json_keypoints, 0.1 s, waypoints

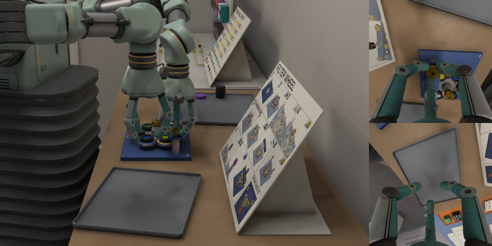R 459 -302 157, 0 0 -100, 69 -73 -1, 46, tips 0 -31 146, 27 16 147, -27 15 146. L 489 -70 79, 1 -1 -100, -71 -70 0, 24, tips 0 22 148, 12 -4 144, -21 -11 147. Base. Camera 754 -1380 573, -17 93 -33, 98 19 1
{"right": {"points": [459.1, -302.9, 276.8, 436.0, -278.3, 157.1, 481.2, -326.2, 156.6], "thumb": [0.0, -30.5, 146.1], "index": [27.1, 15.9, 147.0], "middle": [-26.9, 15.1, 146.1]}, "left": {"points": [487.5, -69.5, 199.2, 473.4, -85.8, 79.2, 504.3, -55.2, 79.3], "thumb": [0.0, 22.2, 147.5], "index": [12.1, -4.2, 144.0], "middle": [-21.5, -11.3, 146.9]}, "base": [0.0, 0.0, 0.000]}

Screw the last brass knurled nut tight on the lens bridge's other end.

{"right": {"points": [458.7, -303.3, 277.0, 436.1, -279.2, 157.2, 481.0, -326.3, 156.9], "thumb": [0.0, -29.9, 146.1], "index": [27.0, 15.9, 147.0], "middle": [-26.5, 14.9, 146.0]}, "left": {"points": [485.1, -67.8, 197.8, 475.0, -68.9, 77.8, 494.9, -66.7, 77.8], "thumb": [0.0, 4.8, 139.9], "index": [2.0, 0.7, 137.9], "middle": [2.8, -0.9, 135.2]}, "base": [0.3, -0.4, -0.001]}
